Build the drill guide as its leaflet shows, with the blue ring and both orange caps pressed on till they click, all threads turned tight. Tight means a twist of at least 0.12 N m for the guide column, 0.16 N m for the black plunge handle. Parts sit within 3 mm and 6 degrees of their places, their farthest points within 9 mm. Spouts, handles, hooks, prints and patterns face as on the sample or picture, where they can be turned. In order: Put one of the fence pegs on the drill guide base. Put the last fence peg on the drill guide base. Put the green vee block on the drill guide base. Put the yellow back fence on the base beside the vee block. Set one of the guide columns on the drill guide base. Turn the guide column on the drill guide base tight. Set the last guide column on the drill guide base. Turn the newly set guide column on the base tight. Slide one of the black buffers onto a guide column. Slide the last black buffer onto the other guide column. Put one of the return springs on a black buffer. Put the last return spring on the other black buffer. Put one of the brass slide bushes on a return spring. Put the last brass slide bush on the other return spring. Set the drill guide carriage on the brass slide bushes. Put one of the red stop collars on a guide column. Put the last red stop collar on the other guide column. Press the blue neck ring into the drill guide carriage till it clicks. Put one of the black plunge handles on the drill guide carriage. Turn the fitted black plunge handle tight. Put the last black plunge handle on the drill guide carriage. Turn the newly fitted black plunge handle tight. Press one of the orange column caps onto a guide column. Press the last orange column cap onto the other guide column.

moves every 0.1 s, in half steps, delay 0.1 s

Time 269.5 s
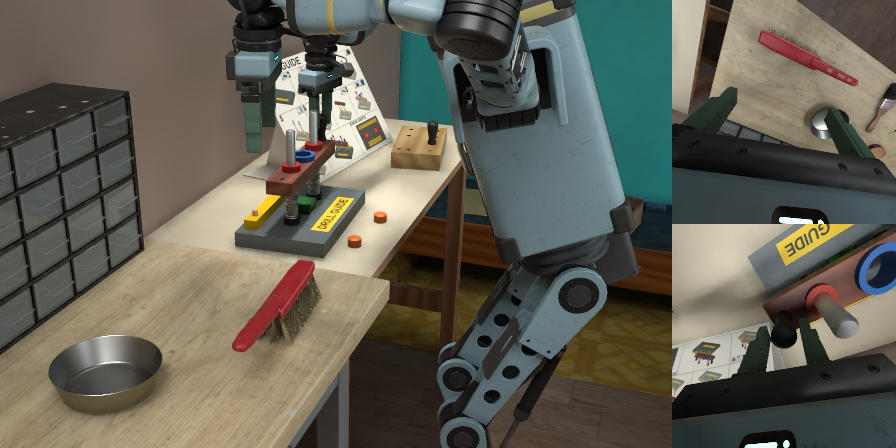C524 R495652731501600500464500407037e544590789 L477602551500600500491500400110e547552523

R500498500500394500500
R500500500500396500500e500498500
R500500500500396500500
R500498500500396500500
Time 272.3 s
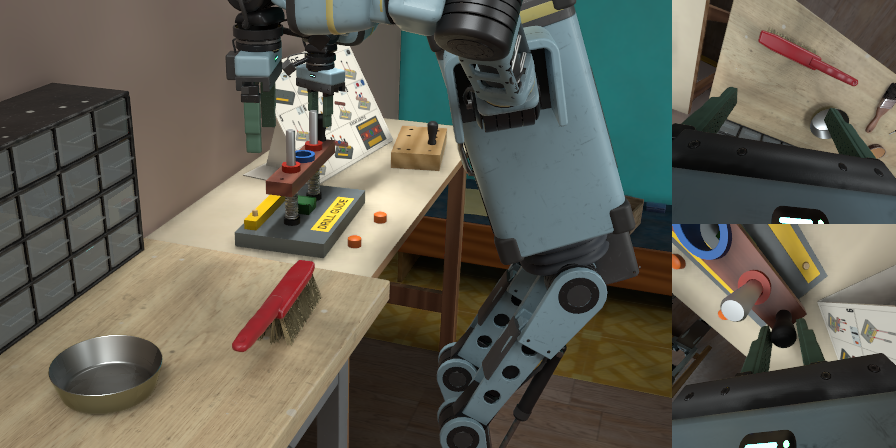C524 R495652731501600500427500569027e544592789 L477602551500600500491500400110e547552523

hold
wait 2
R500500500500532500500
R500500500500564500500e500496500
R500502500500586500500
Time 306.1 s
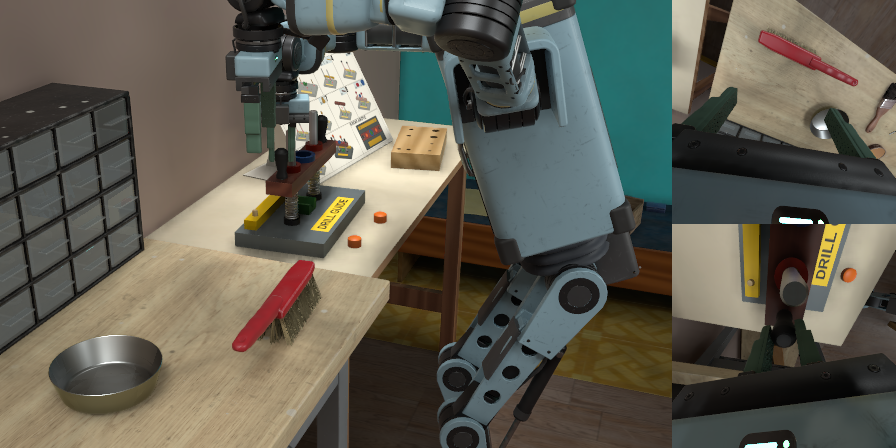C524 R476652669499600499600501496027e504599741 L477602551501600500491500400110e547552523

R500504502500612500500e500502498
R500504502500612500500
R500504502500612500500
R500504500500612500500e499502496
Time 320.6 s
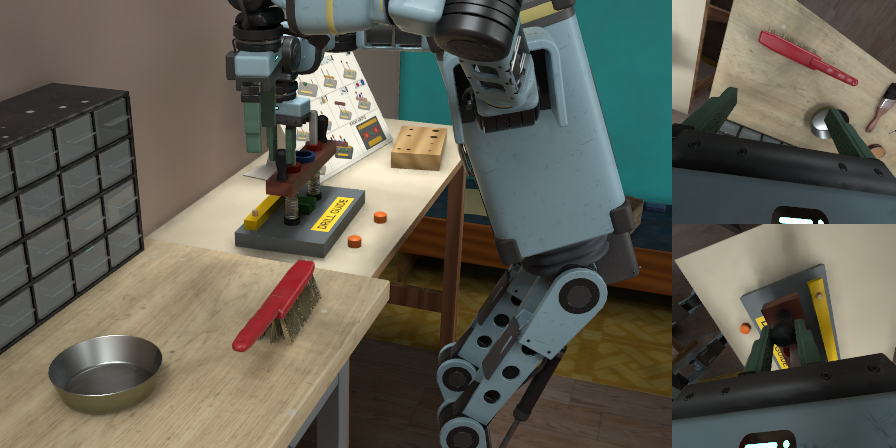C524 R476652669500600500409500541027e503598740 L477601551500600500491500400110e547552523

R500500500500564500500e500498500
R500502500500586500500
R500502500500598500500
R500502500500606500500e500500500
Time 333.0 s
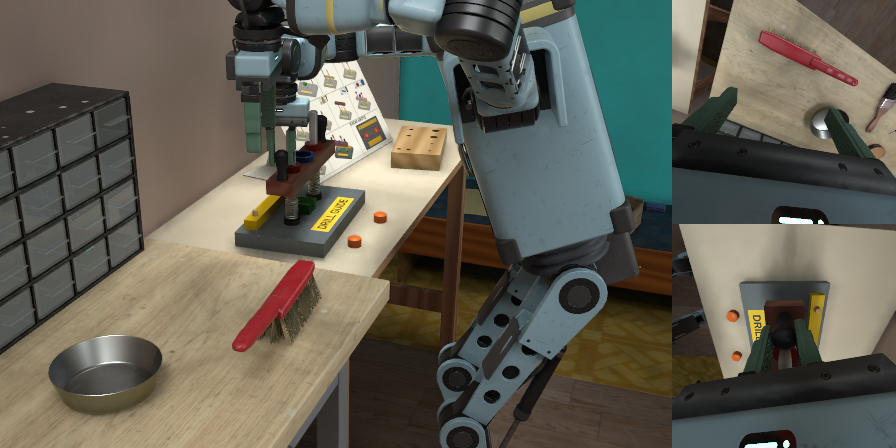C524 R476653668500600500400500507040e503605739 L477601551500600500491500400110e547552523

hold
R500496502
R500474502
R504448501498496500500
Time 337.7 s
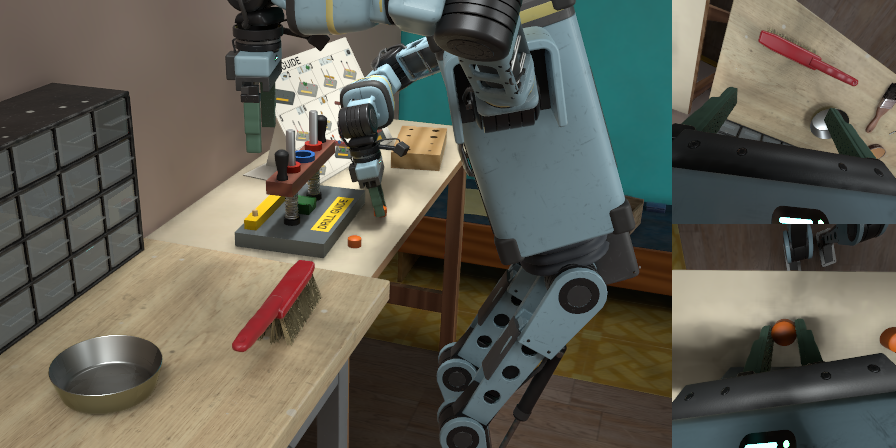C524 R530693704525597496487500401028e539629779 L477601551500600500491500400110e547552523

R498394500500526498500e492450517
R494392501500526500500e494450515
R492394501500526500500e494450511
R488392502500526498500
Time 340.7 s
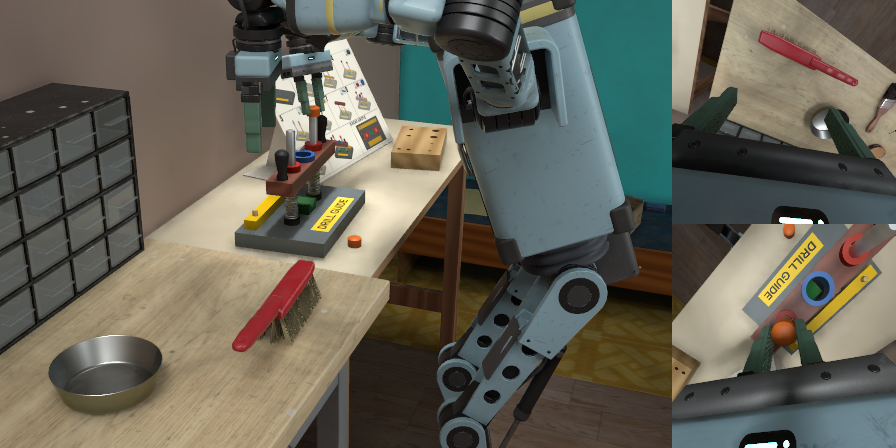C524 R491641717517596479423499436028e534604782 L477601551500600500491500400110e547552523

R500518500
R500526500500500498500
R500532500
R500536500
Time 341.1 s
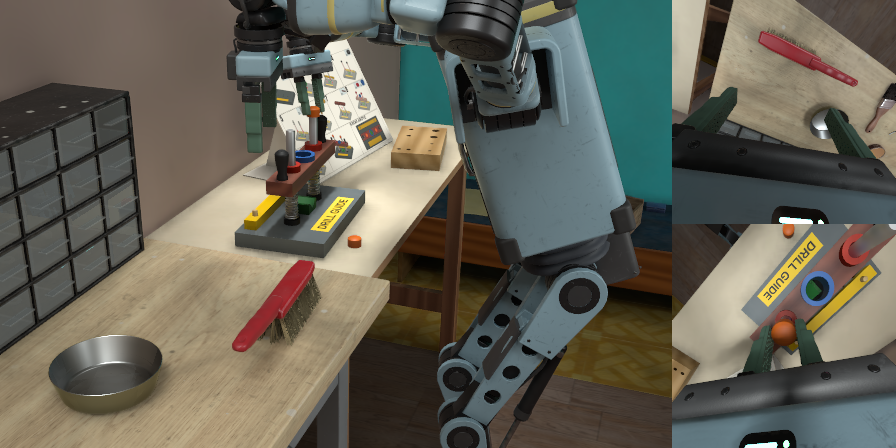C524 R491641717517596478423499436028e534605782 L477601551500600500491500400110e547552523

R498538500
R498536500
R500526500
R500516500
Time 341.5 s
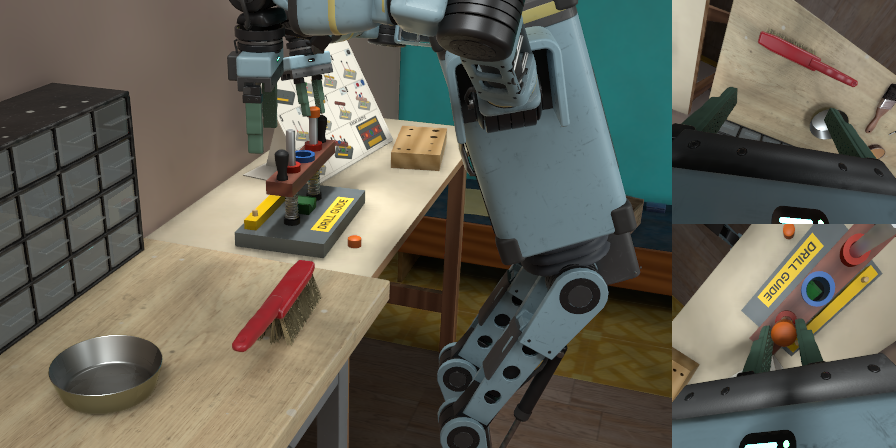C524 R491642717517596478423499436029e534605782 L477602551500600500491500400110e547552523

R500506500
R500498500
hold
hold
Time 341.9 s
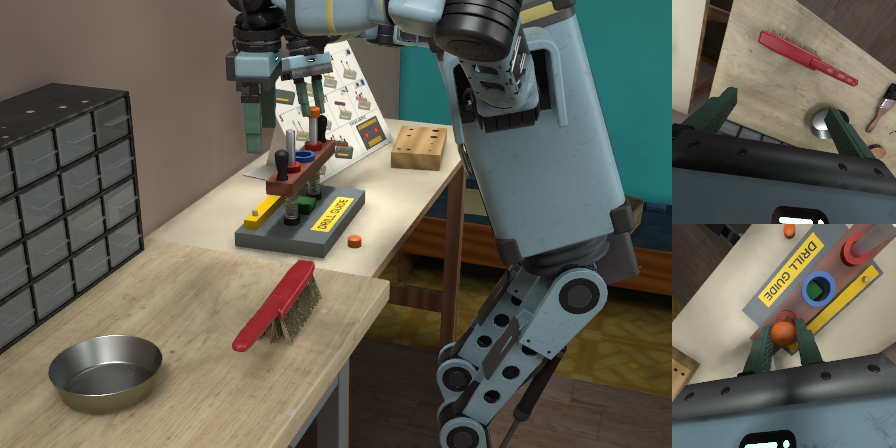C524 R491642717517596478423499436028e534605782 L477602551501600500491500400110e547552523

R498496500
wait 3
R500494500
hold
hold
R498494500500500500512
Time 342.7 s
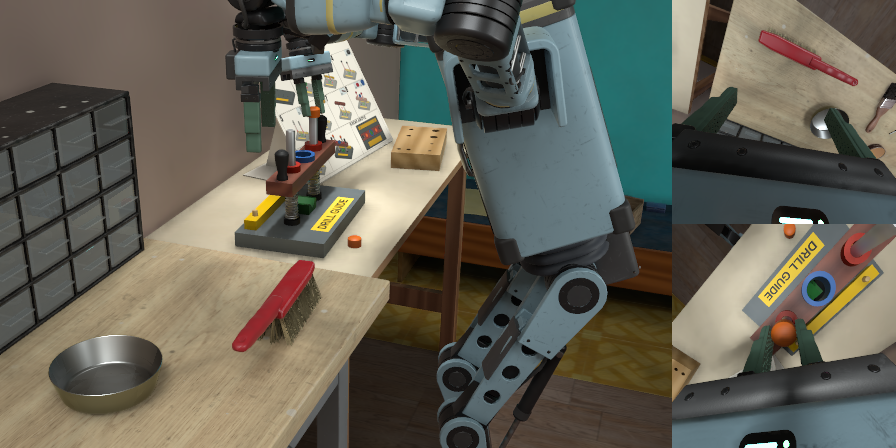C524 R491642717517596479423500436028e534605782 L477601551500600500491500400110e547552523

hold
hold
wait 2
R500494500
hold
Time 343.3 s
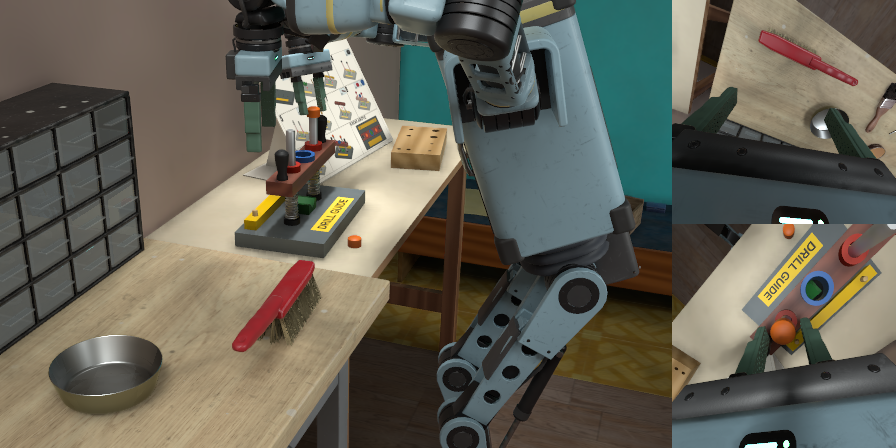C524 R491641717517596479423499436040e534605782 L477601551500600500491500400110e547552523

hold
R498488502500498500500
R497464505
R508454485503488504500
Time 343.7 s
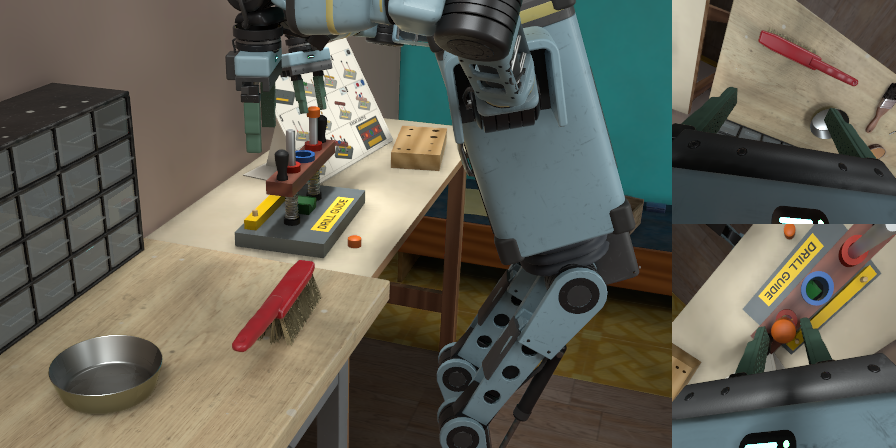C524 R491639717517596479423499436040e534604782 L477602551500600500491500400110e547552523

R529464451509474507500e469476478
R545480425512464510500
R550492416512460512500
R550502414510460513503e451480453
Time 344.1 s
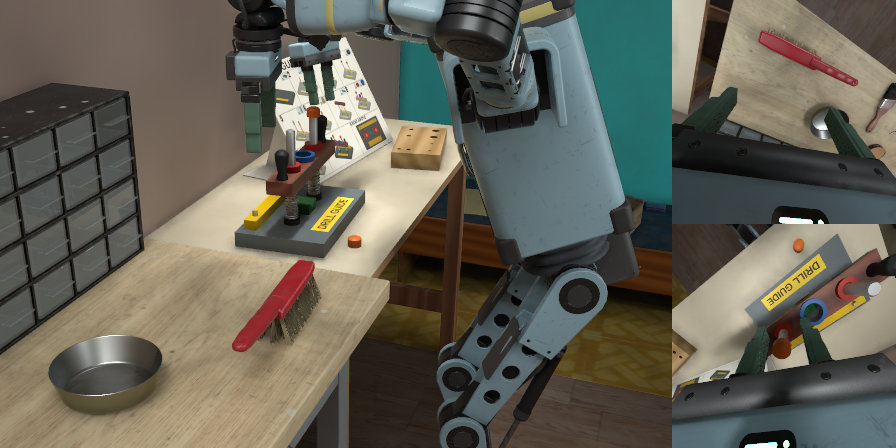C524 R499632704514598489441500419040e525599775 L477602551500600500491500400110e547552523

R550510414508460513500
R549524418506460515503
R543544423506462515500
R536562432504462516505
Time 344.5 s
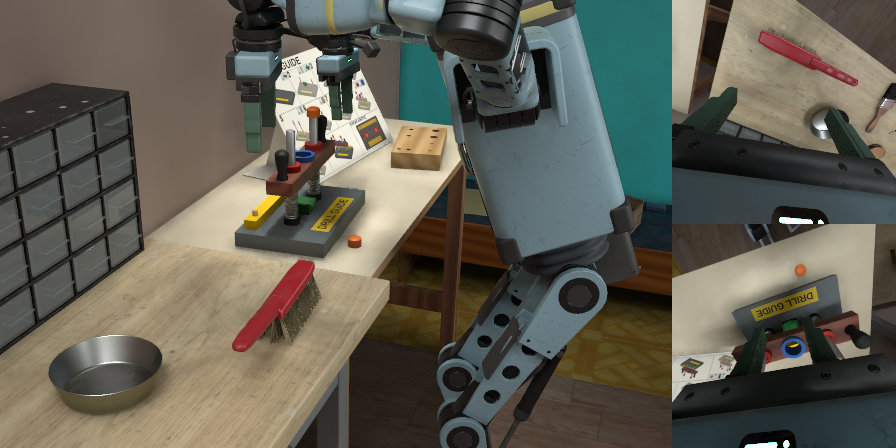C524 R509637686504600498467500406046e514598762 L477602551501600500491500400110e547552523

R528578445504460516500
R520588459502460516500
R515596467500460516500
R509598476500460516500e497550482
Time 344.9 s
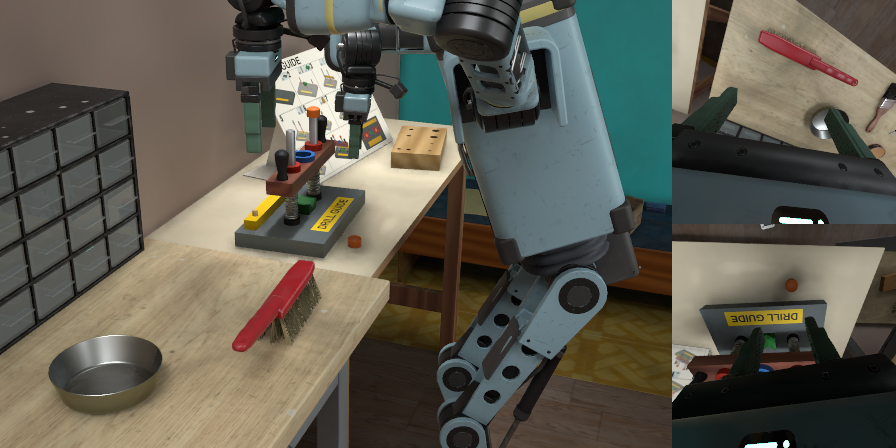C524 R514653677494600500493500400051e509605753 L477602551500600500491500400110e547552523

R506600483500462516500e503546492
R502602488498462516500
R499602490496460517500
R497594494496464515500
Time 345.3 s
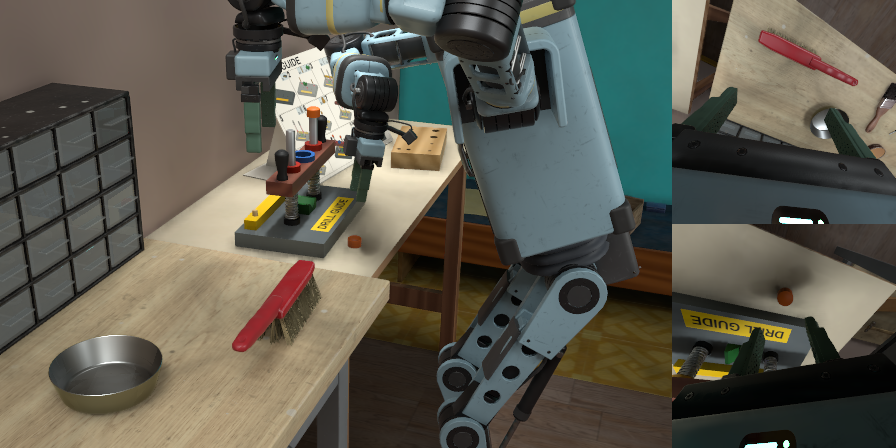C524 R515678673482598495526500403051e511619751 L477601551500600500491500400110e547552523

R497580496496470513500
R498554498495478509500e514518510
R498524500
hold
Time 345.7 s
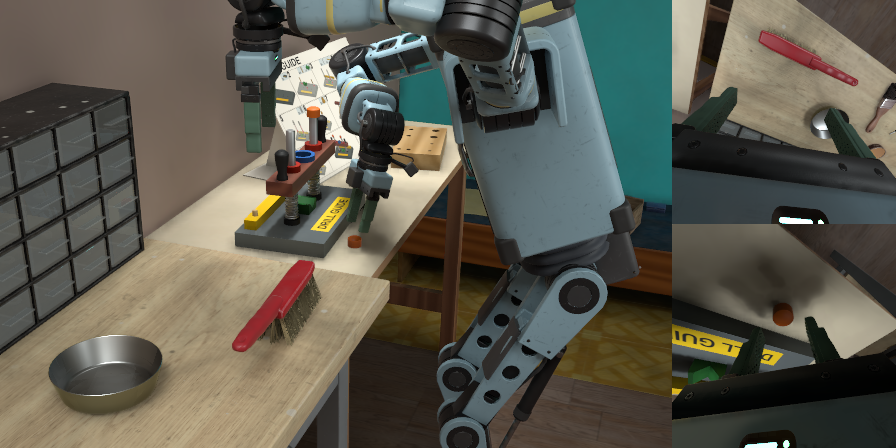C524 R515690672477597489542500409051e514624753 L477601551500600500491500400110e547552523

hold
hold
R498518498
R495538497
R495542495
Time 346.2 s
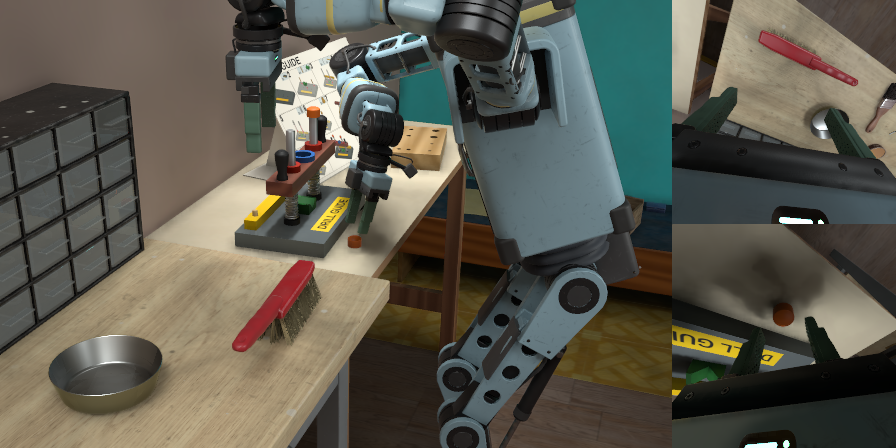C524 R514691672477597489541500409051e514625753 L477601551500600500491500400110e547552523

R495536497
R496520499500500502500
R500506500
hold
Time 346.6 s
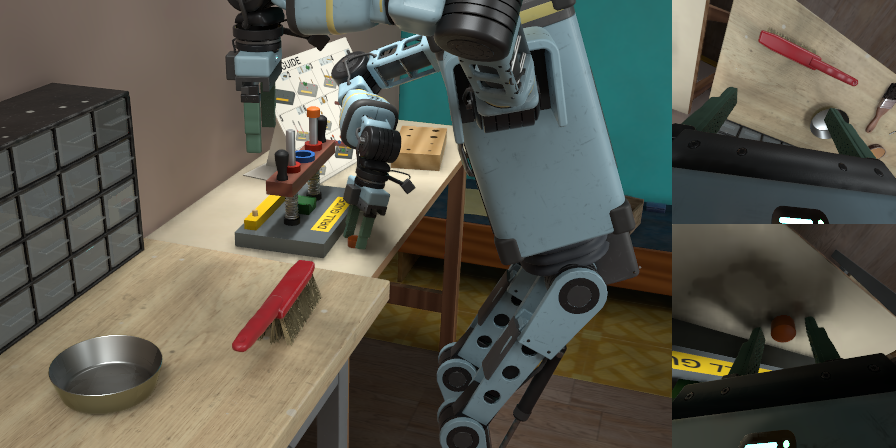C524 R514698671477597489541500409051e515629752 L477602551500600500491500400110e547552523

R500500500500500500460
R500500500500500500460
R500500500500500500460
R500500500500500500471
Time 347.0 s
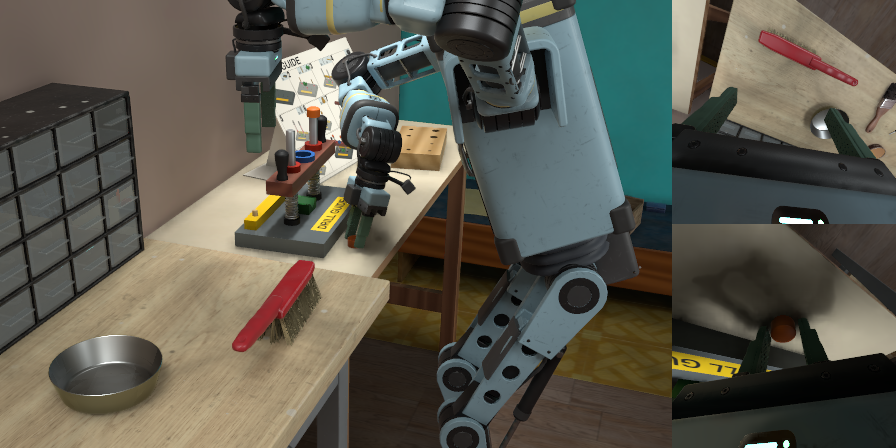C524 R514698671476597489541500409028e515629752 L477601551500600500491500400110e547552523

hold
hold
R500474500500492500500
R500446500500480500500e485456508
R500420498500466500500e482432515
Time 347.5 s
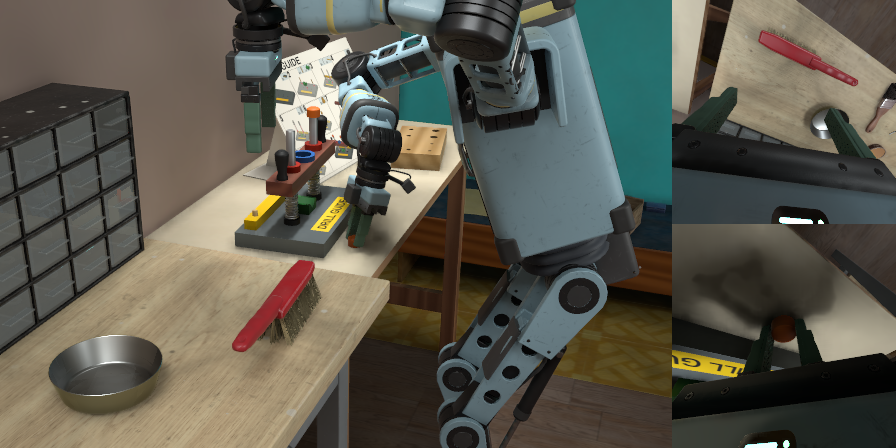C524 R514696671476596489543500410028e515628752 L477602551500600500491500400110e547552523

R502406498500456498500e485420518
R502396498500450498500e489412520
R500396500502448500500e493412521
R496394499500448500500e501412520
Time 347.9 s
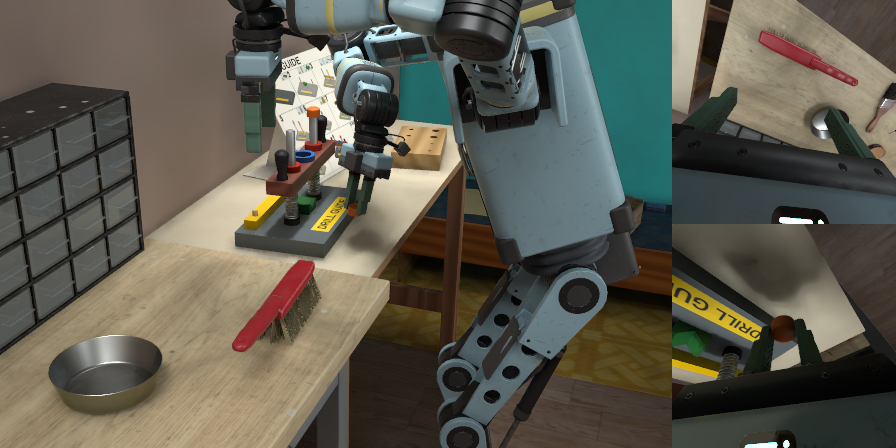C524 R514677671481597482568500427028e512612756 L477602551500600500491500400110e547552523

R492396501500448500500
R488398502500448500500
R482400505500448498500
R471402508500448498500
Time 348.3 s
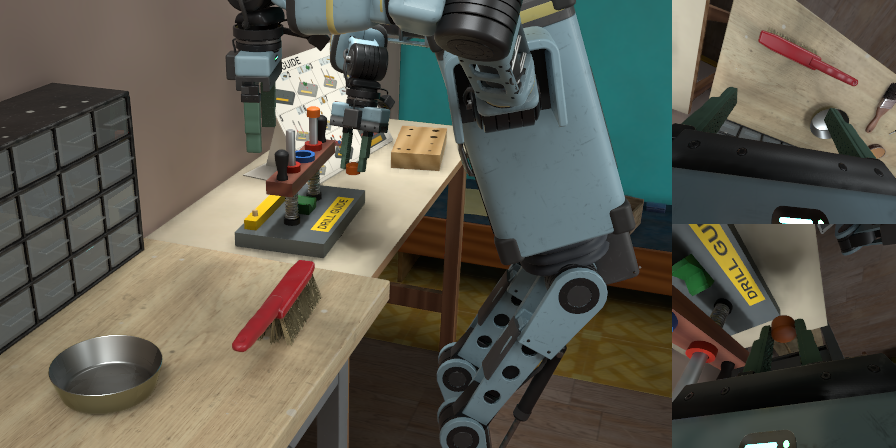C524 R512655672489596476591500458028e513594761 L477601551500600500491500400110e547552523

R459410512500448500500
R442426519500448500500
R423446524500446500500
R411472527500446500500e495502493
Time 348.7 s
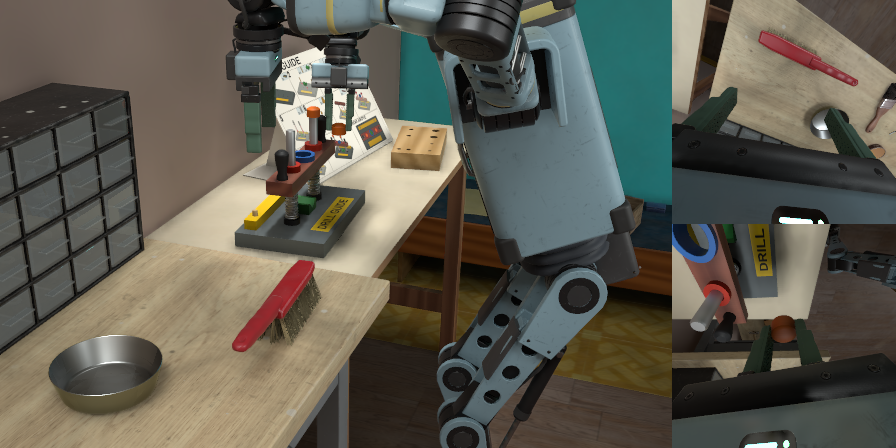C524 R503636674499596474600500495028e516586764 L477601551500600500491500400110e547552523

R409494530500448502500e487508484
R421512526500456502500e485516482
R440524519500464502500
R467518511500478502500
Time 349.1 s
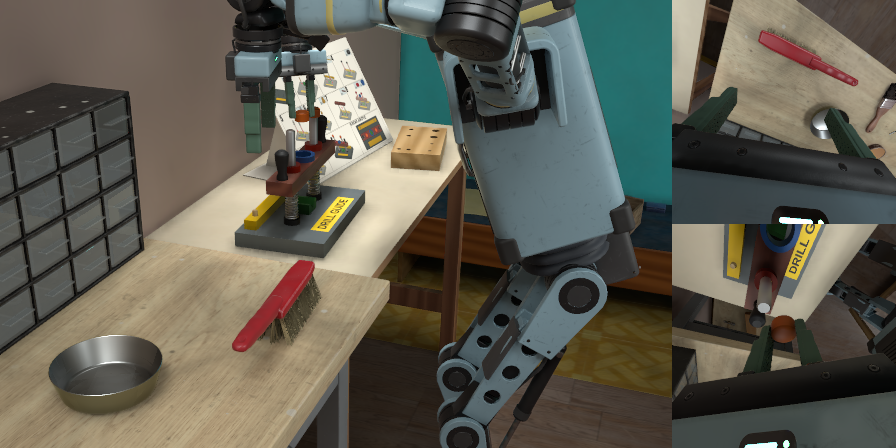C524 R484633680509596475595499532028e514588762 L477602551501600500491500400110e547552523

R490508503
hold
hold
R500508500506500501500
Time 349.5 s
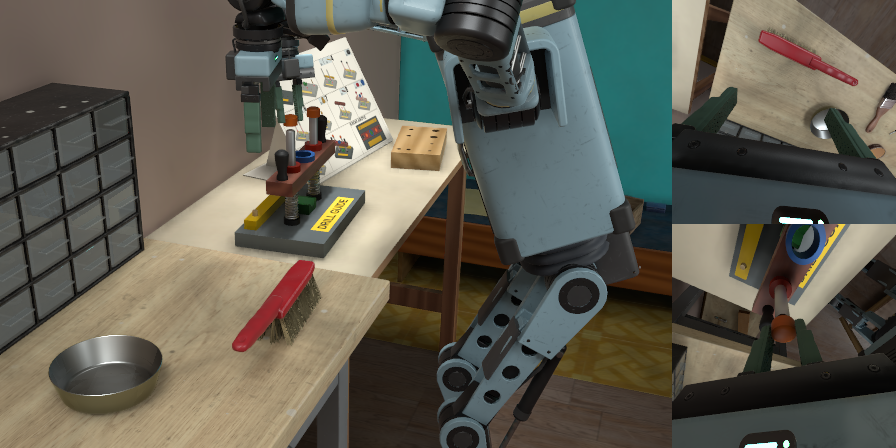C524 R480635682511596476591500541028e513589761 L477601551500600500491500400110e547552523

R500516500510500503500
R500516500508500503500
R500514500504500501500
R500514500
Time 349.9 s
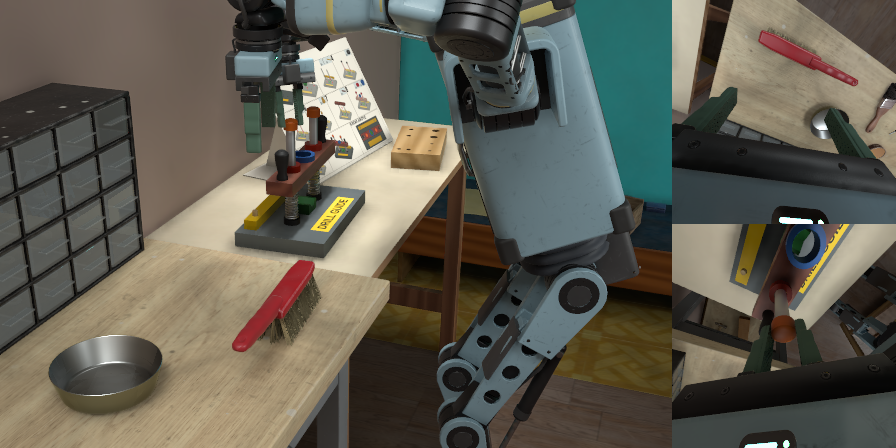C524 R480638681510598481591499541028e512589759 L477602551500600500491500400110e547552523

R500516500
hold
R500504500
hold
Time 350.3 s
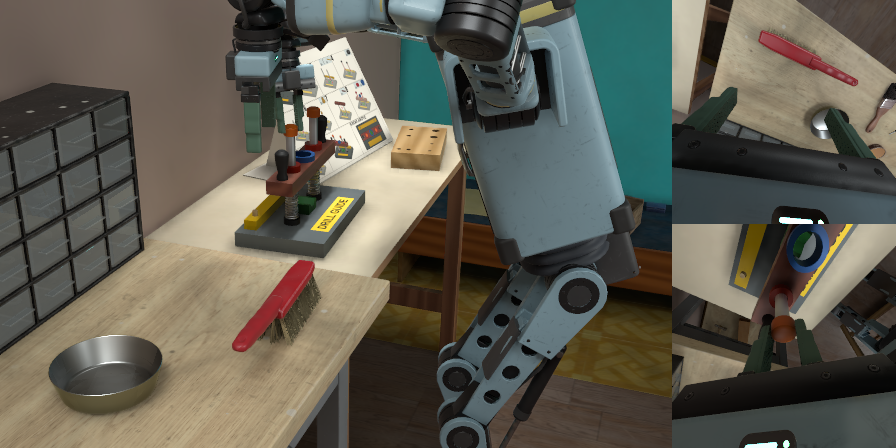C524 R480641681510598481591499541028e512591759 L477602551500600500491500400110e547552523

hold
R500506500
R500512500
R500518500
R500526500
